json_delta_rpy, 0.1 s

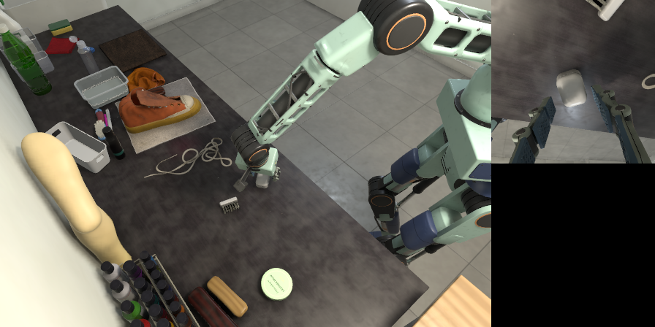R 561 80 803, -6 -38 -92, 99 -17 0, 58. Camera 503 661 1606, 11 -60 -79, -99 -14 -4

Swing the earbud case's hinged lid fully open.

{"arm": {"position": {"x": -0.7, "y": -4.3, "z": -0.4}, "rotation": {"roll": 4.7, "pitch": -0.6, "yaw": -0.1}}}
